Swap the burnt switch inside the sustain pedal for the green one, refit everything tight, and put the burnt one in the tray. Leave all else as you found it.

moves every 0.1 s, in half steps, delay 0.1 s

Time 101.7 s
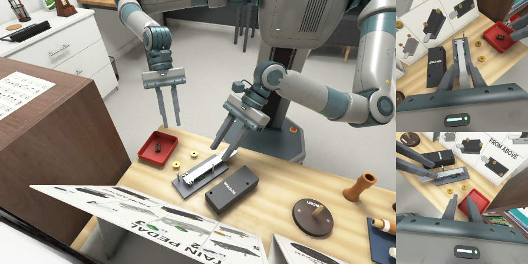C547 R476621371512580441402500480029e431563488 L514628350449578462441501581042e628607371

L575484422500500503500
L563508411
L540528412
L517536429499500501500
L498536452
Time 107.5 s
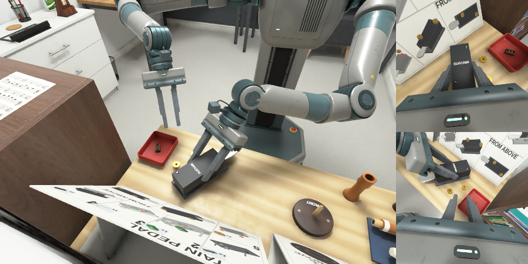C547 R476621371512580441402500480029e431563488 L495637338448576462440500580059e613605376

L503508500
L503506500
L503504503
hold
L501502501
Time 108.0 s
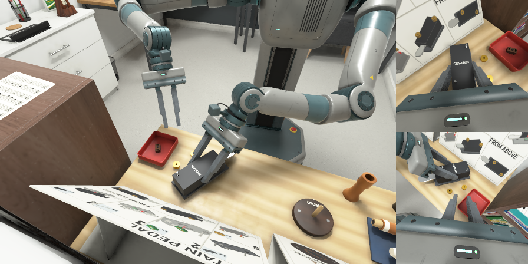C547 R476621371512580441402500480029e431563488 L495639338448576462441500580059e613605376

hold
hold
L501502501500500500521
hold
hold
hold
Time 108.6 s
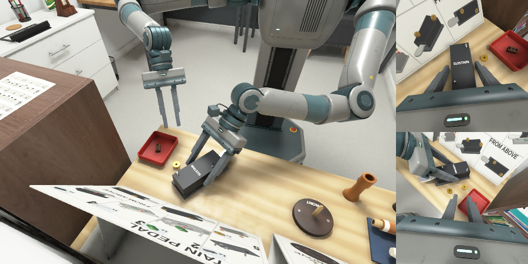C547 R476621371512580441402500480029e431563488 L495640338448576462440500580080e612605377

R503496500501498501506 L504492504
R504500493505490507500 L510482507
R505502480511480515500 L519466512
R505508462521464527500e506504408 L536442514
R508510447528448537500 L551422512501502501500
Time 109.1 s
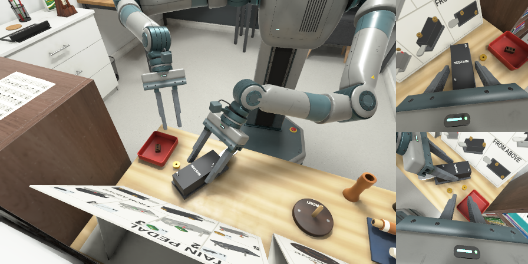C547 R476622368512584446405494470035e432564481 L498635340448576461440500580080e615605375

R509510437534434542500 L569416487501506501500
R509512435537426542500 L580424460501512499500
R509516435541422538500 L587436436501514499500
R507522439542420534500 L587444420501516499500
R507536452542422528500 L587450411501516499500
